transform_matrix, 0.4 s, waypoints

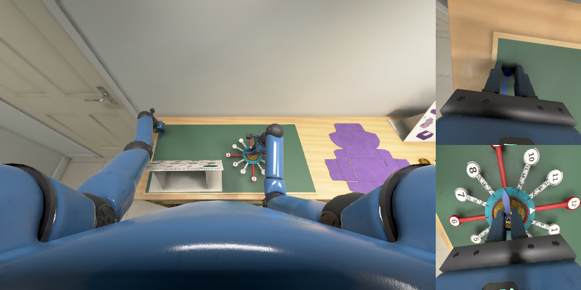R 467 -208 91, 0 25 -97, 100 -1 0, 15. L 667 393 27, 29 -2 -96, -5 -100 0, 28. Base. Head 0 62. Camera 95 0 871, 47 0 -88, 0 -100 0
right matrix: 0.012 1.000 -0.001 0.467 0.969 -0.012 0.246 -0.208 0.246 -0.004 -0.969 0.091; gripper: 0.015
left matrix: 0.954 -0.052 0.294 0.667 -0.049 -0.999 -0.015 0.393 0.294 0.000 -0.956 0.027; gripper: 0.028
base: 0.000 0.000 0.000
head: 0.000 1.079

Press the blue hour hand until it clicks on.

right matrix: 0.012 1.000 -0.001 0.467 0.973 -0.012 0.230 -0.208 0.230 -0.004 -0.973 0.091; gripper: 0.030
